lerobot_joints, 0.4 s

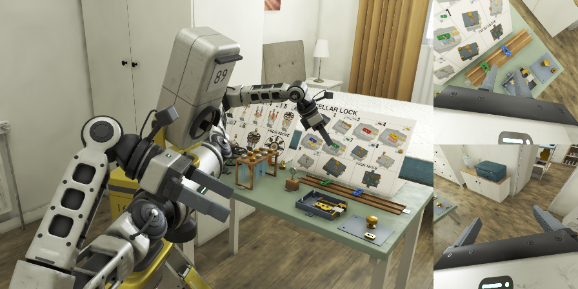R joints 48 88 39 139 -70 100 33, 252 -294 371, 90 13 -42, 24 -95 22, 110. L joints 46 116 -32 110 -80 67 23, 374 518 215, 56 15 -82, 27 -96 0, 35. Torso joints 232. Base. Camera 409 -784 652, -31 89 -34, 95 33 0
{"right_j1.pos": 48.0, "right_j2.pos": 87.9, "right_j3.pos": 39.0, "right_j4.pos": 138.6, "right_j5.pos": -69.6, "right_j6.pos": 99.8, "right_j7.pos": 33.4, "right_grip.pos": 100, "left_j1.pos": 45.9, "left_j2.pos": 115.8, "left_j3.pos": -31.6, "left_j4.pos": 110.0, "left_j5.pos": -80.2, "left_j6.pos": 66.5, "left_j7.pos": 22.8, "left_grip.pos": 32, "t1.pos": 232.2, "forward.pos": 0.0, "left.pos": 0.0, "turn_left.pos": 0.0}

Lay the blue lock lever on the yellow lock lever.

{"right_j1.pos": 47.9, "right_j2.pos": 87.8, "right_j3.pos": 39.0, "right_j4.pos": 138.8, "right_j5.pos": -69.7, "right_j6.pos": 99.9, "right_j7.pos": 33.4, "right_grip.pos": 100, "left_j1.pos": 24.1, "left_j2.pos": 108.4, "left_j3.pos": -14.4, "left_j4.pos": 109.4, "left_j5.pos": -103.1, "left_j6.pos": 71.2, "left_j7.pos": 57.1, "left_grip.pos": 32, "t1.pos": 233.0, "forward.pos": 0.0, "left.pos": 0.0, "turn_left.pos": 0.0}
